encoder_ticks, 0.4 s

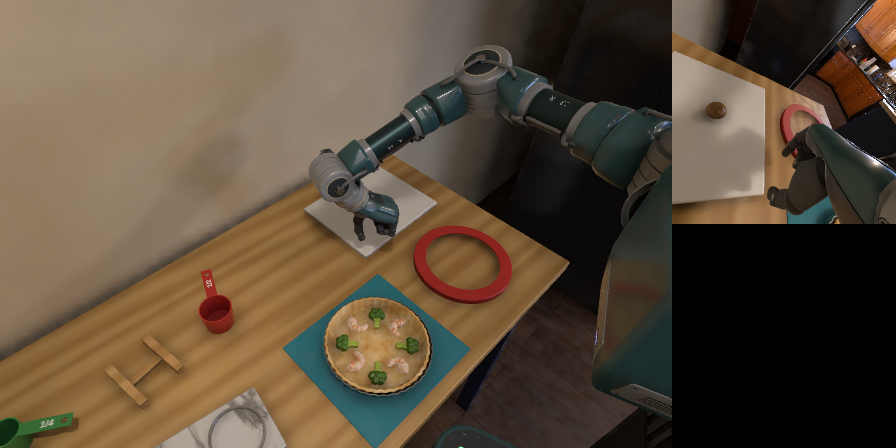R joints 87 34 -114 84 -85 102 7, 486 -211 890, -1 0 -100, -73 -69 0, 31, tips 15 15 124, 15 78 126, 7 44 74, -10 40 66, -21 39 60. Torso joints 746. Base. Camera 262 422 1603, 32 -62 -72, -89 -46 0
3038,2431,757,3003,1079,3205,2125,31,15,15,124,15,78,126,7,44,74,-10,40,66,-21,39,60,746,0,0,2048

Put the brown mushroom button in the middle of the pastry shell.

3070,2482,699,2920,984,3163,1873,30,15,15,124,15,78,126,7,44,74,-10,40,65,-21,40,59,745,0,0,2048
